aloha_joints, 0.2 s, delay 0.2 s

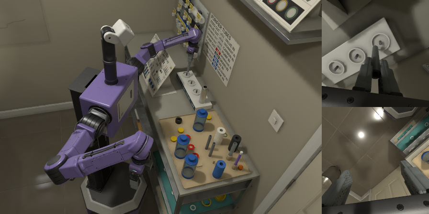R joints 169 78 43 108 0 -156 95, 380 -409 400, 0 0 -100, 0 100 0, 94. L joints 147 107 58 75 -57 -139 18, 311 715 204, 0 -2 -100, 9 100 -2, 17. Torso joints 825. Base. Camera 583 -925 1366, -19 67 -72, 94 34 7
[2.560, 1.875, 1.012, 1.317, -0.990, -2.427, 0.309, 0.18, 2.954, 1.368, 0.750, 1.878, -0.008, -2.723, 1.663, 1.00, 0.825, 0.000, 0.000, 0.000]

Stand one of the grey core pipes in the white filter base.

[2.591, 1.893, 0.973, 1.271, -1.079, -2.357, 0.198, 0.00, 2.955, 1.370, 0.749, 1.879, -0.008, -2.724, 1.664, 1.00, 0.825, 0.000, 0.000, 0.000]
